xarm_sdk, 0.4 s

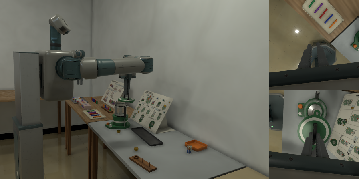R 590 -9 1048, 0 0 -100, 100 -8 0, 11. L 393 436 1076, 0 0 -100, 67 -74 0, 16. Base. Camera -354 -1345 1348, 60 78 -16, 80 -60 4
right.set_servo_cartesian([589.5, -8.7, 1048.4, -179.8, 0.1, 85.5])
right.set_gripper_position(74)
left.set_servo_cartesian([392.6, 436.4, 1076.4, -179.8, 0.1, 42.0])
left.set_gripper_position(108)
base.move(0.0, 0.0, 0.0)

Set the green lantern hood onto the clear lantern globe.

right.set_servo_cartesian([589.2, 66.4, 1032.9, -179.9, -0.3, 86.0])
right.set_gripper_position(0)
left.set_servo_cartesian([392.6, 436.5, 1076.3, -179.8, 0.1, 42.0])
base.move(0.0, 0.1, 0.0)
